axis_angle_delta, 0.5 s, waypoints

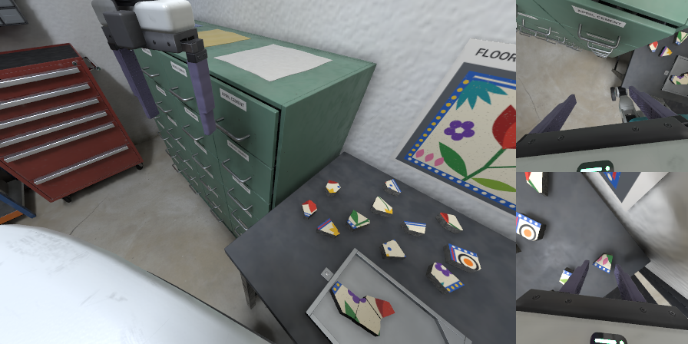R 496 -556 52, 0 1 -100, 27 -96 -1, 62. L 374 303 312, 0 0 -100, 0 -100 0, 128. Base. Camera 143 33 498, 63 29 -72, 41 -91 0

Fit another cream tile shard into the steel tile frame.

right position: 0.0 0.1 -0.9; rotation: -0.51 -0.35 0.79 0.5
left position: 0.0 0.0 0.0
base: -0.1 0.0 0.0
